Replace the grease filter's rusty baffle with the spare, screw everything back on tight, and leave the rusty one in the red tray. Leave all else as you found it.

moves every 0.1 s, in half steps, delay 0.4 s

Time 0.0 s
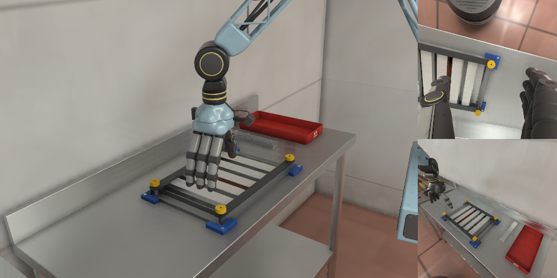C524 R500624486500600500453500412152t500408676i530590678m500590678r470590678e588480478

hold
R507502507500518500500t500503500i500497500m500497500r500497500
R517506519500546500500t500507500i500493500m500493500r500493500
R529510533499574501500t500510500i500490500m500490500r500490500
R537512542499596501500t500510500i500490500m500490500r500490500
R541512546499608501500t500509499i500490499m500490499r500490499
R541512546500610500500t500508499i500490499m500490499r500490499
R541514546500610500500t500507500i500489500m500489500r500489500
R540514548500608500500t500506500i500489500m500489500r500489500
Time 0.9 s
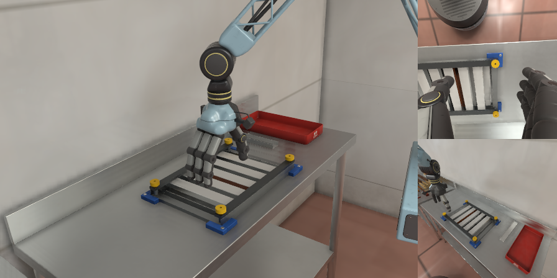C524 R504626491499600500424499435142t500416677i530581679m500581679r470581679e589479476

R540514548500608500500t500507500i500489500m500489500r500489500
R540512545500608500500t500508500i500489500m500489500r500489500
R540514545500608500500t500508499i500489500m500489500r500489500
R541514546500608500500t500509499i500488500m500488500r500488500
R540514548500608500500t500510500i500488500m500488500r500488500
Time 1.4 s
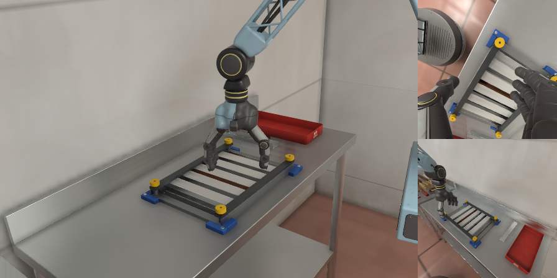C524 R514629503499600500404499528114t500427676i530565678m500565678r470565678e591478473

R541514546501610499500t500510500i500488500m500488500r500488500
R541514546501612499500t500510500i500488500m500488500r500488500
R542514548501614499500t500510500i500490500m500490500r500490500
R544514549501614499500t500510500i500495500m500495500r500495500
R541514549501612499500t500511500i500496500m500496500r500496500e471512486
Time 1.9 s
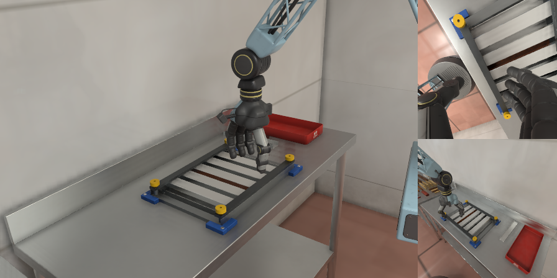C524 R525633515498600500469499595085t500439676i530548678m500548678r470548678e591478471

R541514549501612499500t500512500i500498500m500498500r500498500e467516487
R541516549501614499500t500503500i500499500m500499500r500499500e464518489
R541516549500614500500t500511498i500493499m500493499r500493499e464520492
R541516549500614500500t500502500i500499500m500499500r500499500e459524496
R541514549500612497500t500505500e458526497
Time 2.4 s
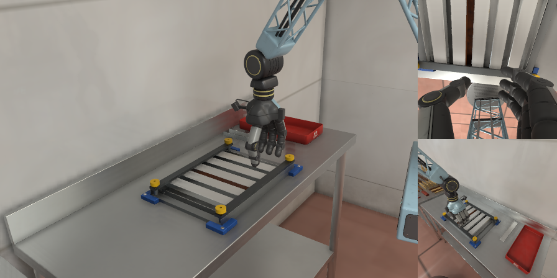C524 R536636527501600501565499576060t500453676i530537678m500537678r470537678e586480469

R542514548500612497500i500503500m500503500r500503500e455528500
R544514549499614499500i500502500m500502500r500502500e452532503
R544516549499614499500e449536505
R541516549499612499500e450538510
R540516548499610499500
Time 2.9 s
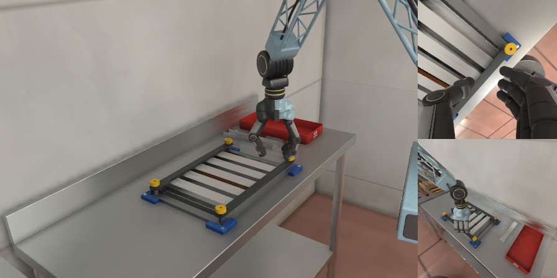C524 R547640540502600499599498484050t500461676i530534678m500534678r470534678e576485467

R536516543499600499500
R528516531501576499500
R517514519501550499500e460534498
R509510508500528500500e464532489
R501506501500512500500e472524490
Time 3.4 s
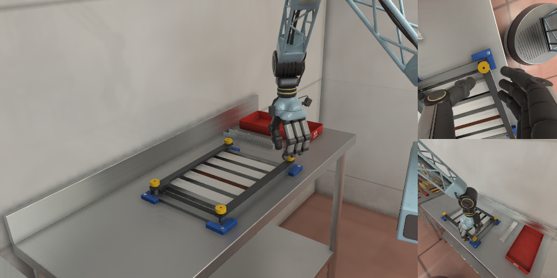C524 R557644552500600496539496408050t500462676i530535678m500535678r470535678e564494470

R500502500500504500500
R500500500500502500500
hold
hold
hold
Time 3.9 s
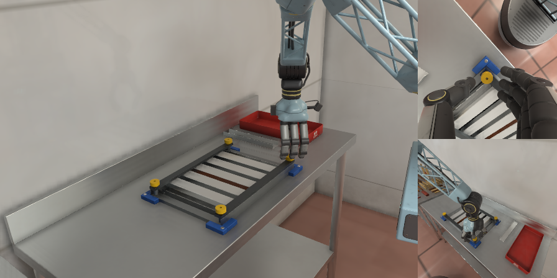C524 R560647555499600496506496400050t500462676i530535678m500535678r470535678e554502470

R501508501t500502500i500498500m500498500r500498500
R501516501t500506500i500494500m500494500r500494500
R500520503501498499500t500509500i500491500m500491500r500491500
R499518501t500511500i500489500m500489500r500489500
R499514501500498500500t500512500i500489500m500489500r500489500
R501510501500498500500t500502500i500500501m500500501r500500501
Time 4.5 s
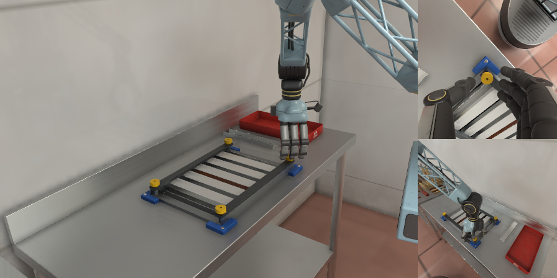C524 R560648556500600496506496400048t500463676i530535678m500535678r470535678e554503470

R501506501t500503499i500500499m500499500r500500499
Rt500506498i500498499m500495498r500498499
R500502500500498500500t500512495i500494497m500492497r500494497
R500500500t500506497i500497499m500495498r500497499
Rt500503499i500499500m500495499r500499500
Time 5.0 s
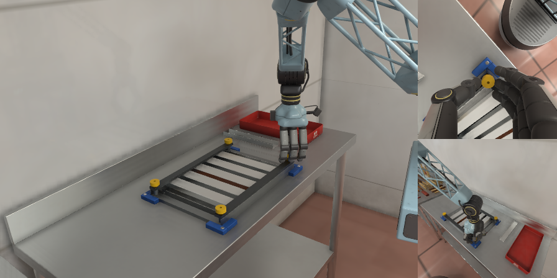C524 R560651556500600497507497400028t500474676i530524678m500526679r470524678e552505472

R500498500500498500500m500494499
hold
R500500500500494500500
R500500500500466500500
R500500500500434500500
R499500501500412500500t500504499i500499500r500499500
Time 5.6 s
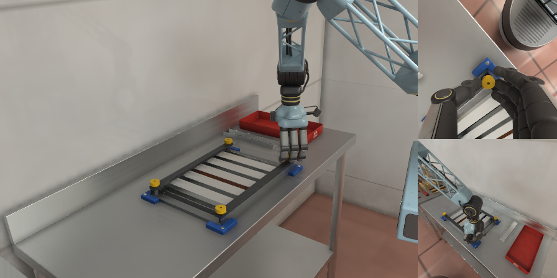C524 R560652556500600497509497400026t500476675i530521677m500526678r470521677e552505472

R497500500500402500500t500506498i500498500m500493498r500498500
R497500500500396500500t500507498m500492498
R497500500500392500500t500508497i500497499m500491497r500498499
R499498499500392500500t500509497i500497499m500489497r500497499
R497498497500392500500t500509497
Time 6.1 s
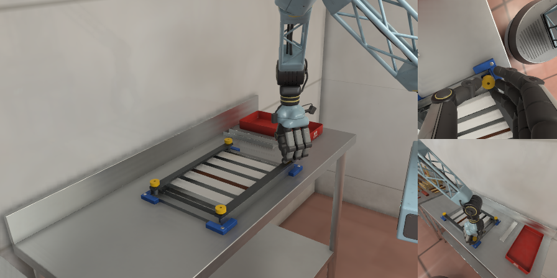C524 R560652556502600497547497412026t500476675i530521677m500526678r470521677e556502475

R499498496501392501500i500497500m500488497r500497500
R499498496501392501500
R502498496500392500500t500509498i500498500m500487497r500498500
R502500496500392500500m500486496
R502500496499392501500i500499499r500498499
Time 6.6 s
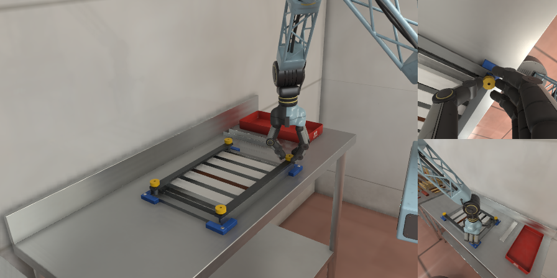C524 R560652556504600499599496487023t500479674i530517676m500526678r470517676e566494482

R504500496499392501500t500510497i500498500m500485496
R504500499500392500500r500498500
R504500499500392500500
R506500500500392500500
R507500502500392500500i500499500m500483496r500499500
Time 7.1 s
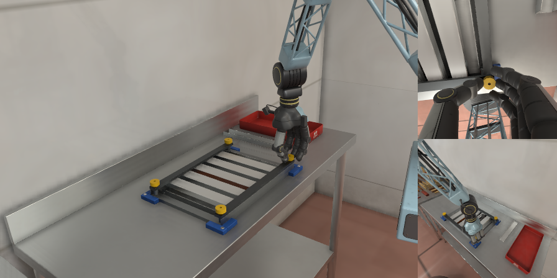C524 R560652555502600503567496574022t500480675i530515676m500526679r470515676e579488490

R505500503499392499500
R505502503497392500500
R504502504497392500500
R504502504499392501500t500511496i500499500m500484495r500499500
R504502504500392500500
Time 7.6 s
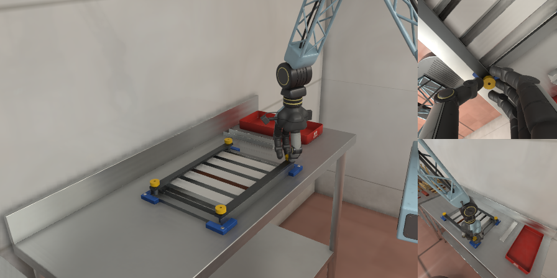C524 R561652554499600504476496597022t500480675i530513676m500526679r470513676e591484499

R502502506500392500500
R502502506499392499500
R501502507499400499500
R500502506500414500500
R501502504500448500500
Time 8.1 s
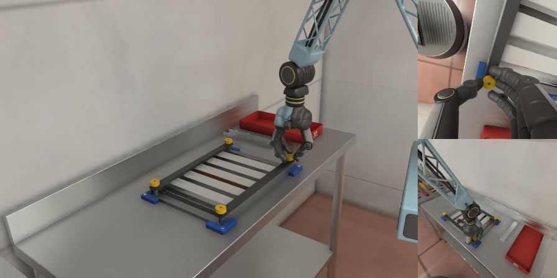C524 R561652555497600502406496535022t500480675i530512676m500525680r470512676e602483508

R500502503500480500500
hold
hold
Rt500506498m500490497
R500500503499502499500t500501500m500499500
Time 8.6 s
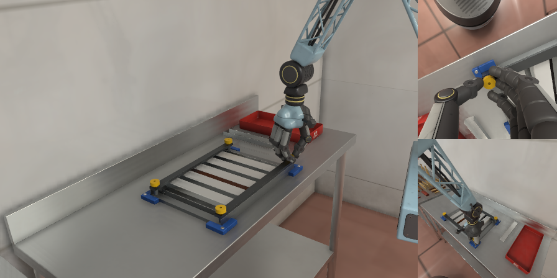C524 R562652556497600499409497458022t500481675i530512676m500526680r470512676e611485516

R500498503t500499500i500501500m500501500r500501500
R500494500500506500500
R500482500500532500500t500499500i500502500r500502500
R499470501500560500500t500499500i500502500m500500499r500502500
R485468510500582500500t500495499i500505500m500504499r500505500
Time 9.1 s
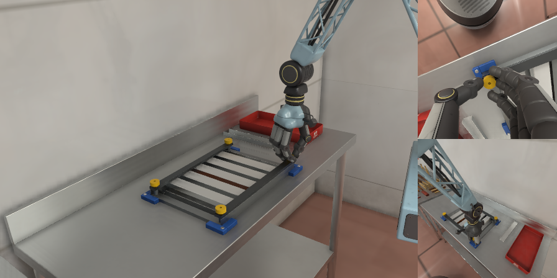C524 R561652556497600499410497457024t500480675i530512676m500527680r470512676e611485517

R473474518500594500500t500491500i500512501m500506499r500512501
R464482526500598500500t500488501i500516502m500508500r500516502
R461492529500598500500t500487501i500517502m500508499r500517502
R460498530500598500500i500512501m500505499r500512501
R458500532500600500500m500501499
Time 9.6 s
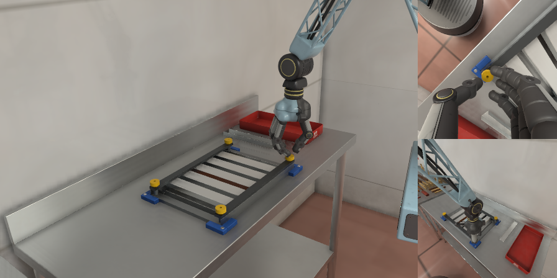C524 R560646558496600500400496500029t500477675i530515676m500530679r470516676e609482511

R460500530500600500500m500499500
R460500530500598500500m500498500
R460500530500598500500i500501500
R458500532503598500500
R459500529503598500500
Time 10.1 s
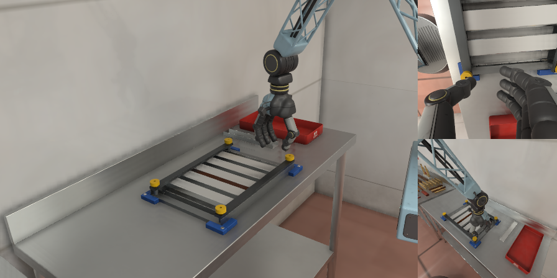C524 R550644565498600502437497578050t500463676i530534678m500537678r470534678e597484506

R459500529500598500500
R460500530500598500500
R460500533501598499500
R458500532501598499500
R458500532501600501500
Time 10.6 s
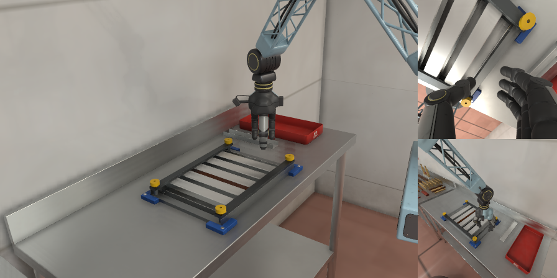C524 R539644573501600503520497598050t500463676i530535678m500536678r470535678e581491502

R461502532501598501500
R461500529500596500500
R461500529500596500500
R461500532501596499500
R463500530501594499500
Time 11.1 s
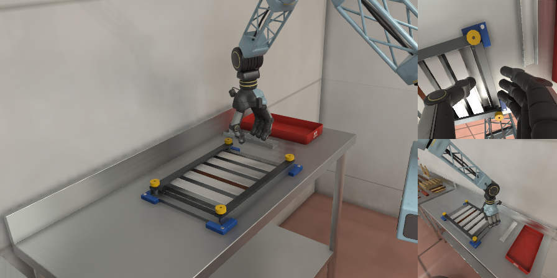C524 R529644581503600501589497546050t500463676i530535678m500536678r470535678e564501498

R461502529501592501500
R461502529501592501500
R464502529500592500500
R469506525500580500500
R475508520501564501500
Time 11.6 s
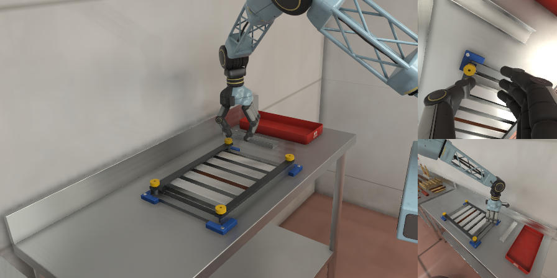C524 R519644589504600498593496463050t500463676i530535678m500536678r470535678e551514496

R485508513501544501500
R494508505500524500500
R500504503500510500500
hold
hold
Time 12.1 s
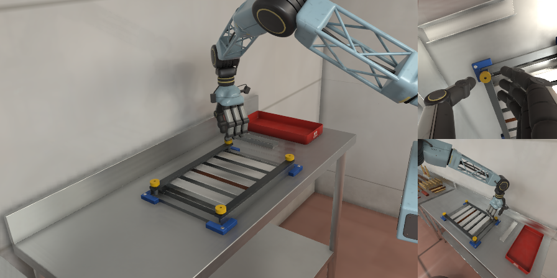C524 R511645595502600497547497412050t500463676i530535678m500536678r470535678e542526497

R500510500t500501500i500499500
R500518500t500504500i500496500m500496500r500496500
R500524500t500508500i500492500m500492500r500493500
R501522501t500511500i500490500m500489500r500490500
R501518501500498500500t500512500i500489500m500489500r500489500
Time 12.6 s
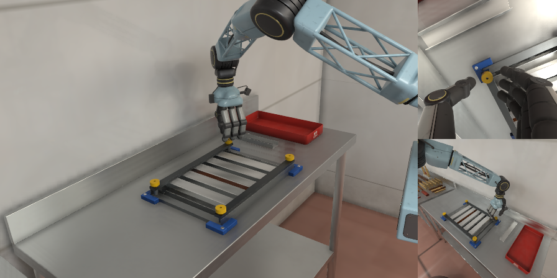C524 R510646596502600497541497409050t500463676i530535678m500536678r470535678e541528498

R500512503t500511500i500489500m500488500r500489500
R499506501t500504499i500498500m500498500r500499500
Rt500506497i500498499m500497498r500499499
R500502500500498500500t500510495i500497498m500493497r500498498
Rt500511495m500492497r500496498
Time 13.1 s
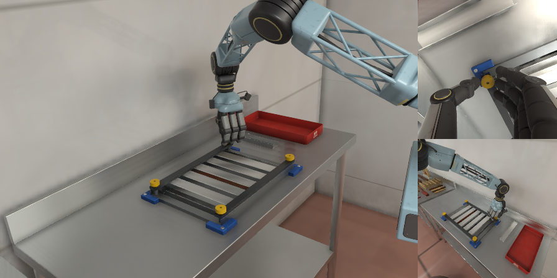C524 R510651596502600497542496409027t500474676i530524678m500525678r470524678e540531499

Rt500511496i500495498m500490497r500495499
R501498499500498500500
hold
R501498499501492501500
R499498499501466501500i500499500m500489497r500499500e503496500
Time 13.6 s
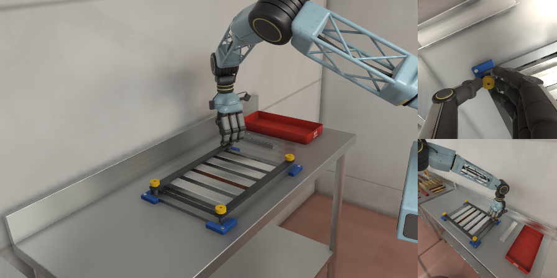C524 R510652596502600497543496410023t500478674i530518676m500525678r470519676e540531499

R499498499500436500500
R499498499500414500500t500511497
R499498499500404500500
R499498496500400500500m500488497
R499500496500400500500i500499500r500499500
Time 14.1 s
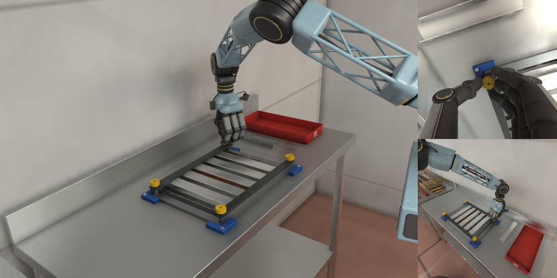C524 R510652596502600497557497418022t500479674i530515675m500525678r470516676e540531499

R500500497500400500500t500511496m500487497
R500500497500400500500
R500500497500400500500
R502500496499400501500
R502500496499400501500
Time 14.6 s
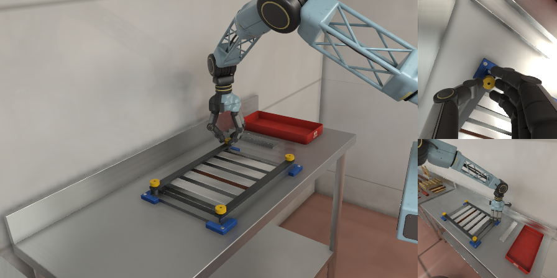C524 R510652596504600500599496489022t500479675i530515675m500525678r470516676e546525503

R503500497500400503500i500499501m500485496r500499500
R503500497501400501500
R503500497500400500500
R504500499500400500500
R504500499499400501500
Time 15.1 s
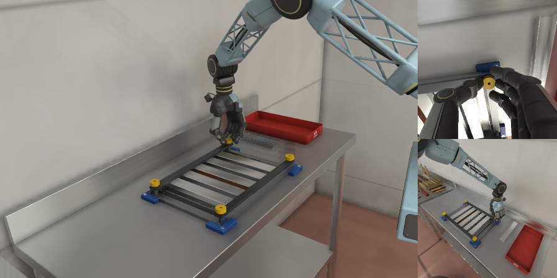C524 R510652595503600502570496571022t500480675i530514675m500526679r470515676e554519509

R506500500499402501500
R504500502499402499500
R504500502499400499500
R504500502499400499500
R504500504499400501500
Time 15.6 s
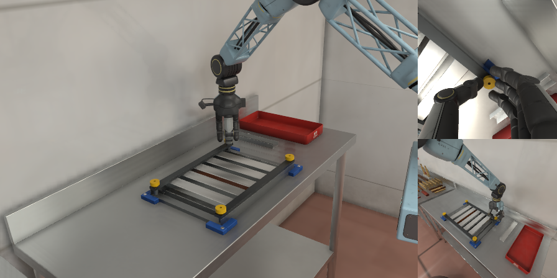C524 R511652595499600504489496599022t500480675i530513676m500526679r470514676e564513516

R504500504499400501500i500499499m500484495r500499500
R504500504500400500500
R501500504499400499500
R501500504499400499500
R500502506499400499500
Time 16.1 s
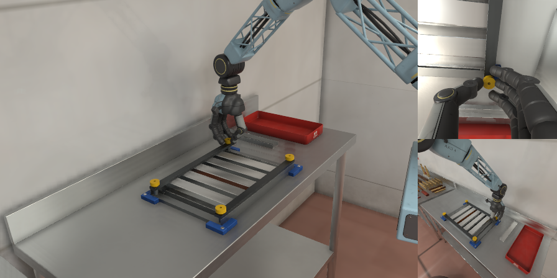C524 R512652595497600502416496553022t500480675i530513676m500526679r470514676e574511526

R500500506500402500500
R500500506500408500500
R500500503500420500500
R500500503500450500500
hold
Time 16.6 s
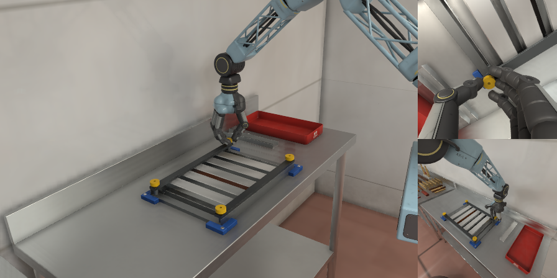C524 R512652596497600499406497467022t500480675i530512675m500525679r470513676e584513536

hold
hold
Rt500505499m500491498
R501498501t500499500m500499500
R501496501i500501500m500501500r500501500
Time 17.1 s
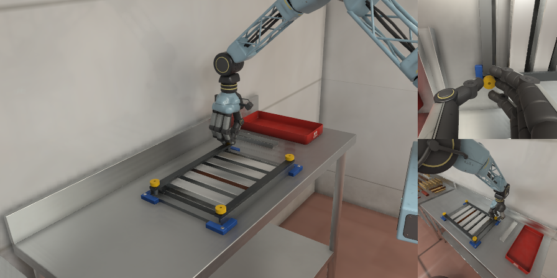C524 R511652596497600498431496428022t500480675i530512675m500526679r470513676e589515542

R500492500500504500500
R497478497500524500500t500499500i500502500m500500499r500502500
R495462491500550500500t500498500i500502500m500500499r500502500
R480464475500572500500t500495500i500507501m500504500r500507501
R464476457500584500500t500491501i500513502m500507500r500512502
R457490445499588499500t500488501i500517502m500509500r500516502
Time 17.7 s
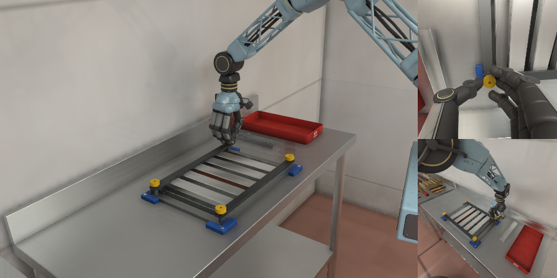C524 R511651597497600498429496430026t500479675i530513675m500528679r470514676e589515542

R455494443499588499500t500488500i500515501m500508499r500515501
R458498444500588500500t500491500i500510501m500504499
R457500445501588499500m500501500
R458500446501586499500m500498500
R456500448500584500500i500502500
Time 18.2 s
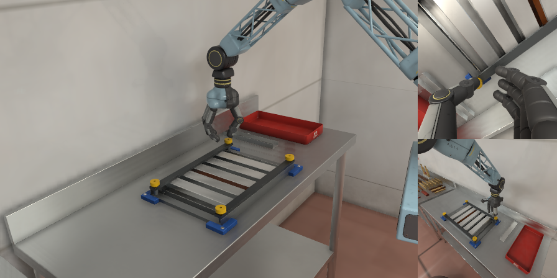C524 R504644588496600499401496491042t500470676i530527677m500535679r470528678e582509530

R458500446500584500500t500499500
R458500446500586500500i500501500
R458500446500586500500
R456500448500586500500
R456498448500584500500
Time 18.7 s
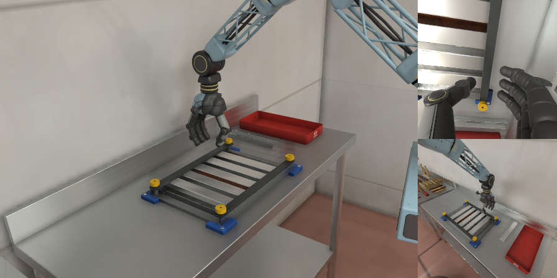C524 R493644574497600502422496563050t500463676i530535678m500536678r470535678e569507515

R457500445500586500500
R458502446500588500500
R457500445500588500500
R455500446501588499500
R457500445501588499500
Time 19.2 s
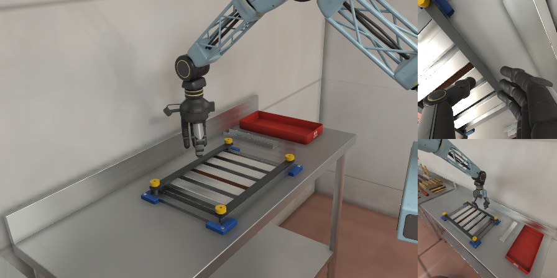C524 R482644561500600503488497599050t500463676i530535678m500536678r470535678e557509499

R457502445500586500500
R458500446500586500500
R458500449500586500500
R456500448500586500500
R458500449500584500500
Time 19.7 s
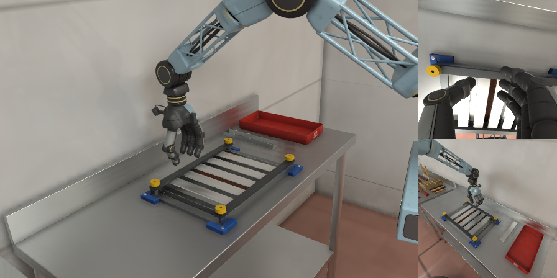C524 R471644547502600503562496578050t500463676i530535678m500536678r470535678e546514482

R459500448500586500500e470538439
R458502446500588500500e461556417
R458504446500586500500e456574402
R464506457500570500500e465568421
R476508470500550500500e479544455
